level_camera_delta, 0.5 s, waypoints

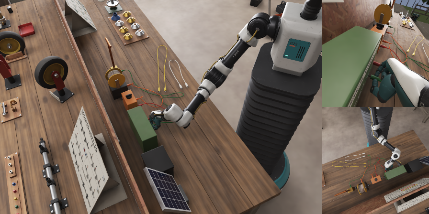R -113 1278 900, -32 92 -23, -40 8 91, 0, tips 18 36 106, 18 57 108, 6 45 63, -11 43 56, -22 42 51. Base. Camera 1313, -4 78 63, 100 5 0

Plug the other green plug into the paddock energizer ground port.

R490497491500500500499t503520488i504481487m500500500r500500500l501499501 B500500500
